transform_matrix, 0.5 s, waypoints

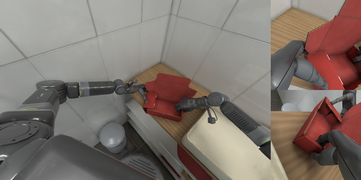R 485 -124 835, 17 0 -99, -8 100 -1, 5, tips 16 45 123, 23 65 124, 6 66 124, -10 44 56, -22 42 51. L 489 104 874, -7 -78 -63, -99 1 11, 94, tips 15 8 123, 21 -97 126, 4 -106 125, -12 -107 122, -28 -105 102. Base. Head 22 50. Camera 63 30 1449, 59 24 -77, 38 -93 0
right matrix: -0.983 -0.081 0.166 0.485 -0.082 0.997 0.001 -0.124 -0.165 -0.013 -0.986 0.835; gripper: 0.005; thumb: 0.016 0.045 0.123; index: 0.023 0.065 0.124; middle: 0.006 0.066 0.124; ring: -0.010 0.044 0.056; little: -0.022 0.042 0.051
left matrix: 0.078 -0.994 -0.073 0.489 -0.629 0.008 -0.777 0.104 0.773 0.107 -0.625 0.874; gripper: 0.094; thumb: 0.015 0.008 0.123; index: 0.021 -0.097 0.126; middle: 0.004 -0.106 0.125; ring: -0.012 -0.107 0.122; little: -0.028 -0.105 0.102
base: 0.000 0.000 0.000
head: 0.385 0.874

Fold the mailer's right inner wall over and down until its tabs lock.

right matrix: -0.987 -0.076 0.139 0.483 -0.079 0.997 -0.011 -0.127 -0.137 -0.022 -0.990 0.826; gripper: 0.000; thumb: 0.018 0.059 0.118; index: 0.022 0.060 0.123; middle: 0.006 0.063 0.123; ring: -0.010 0.043 0.057
left matrix: 0.010 -0.994 -0.107 0.486 -0.919 0.033 -0.392 0.180 0.394 0.102 -0.914 0.901; gripper: 0.096; thumb: 0.017 0.012 0.122; index: 0.021 -0.106 0.124
head: 0.387 0.874
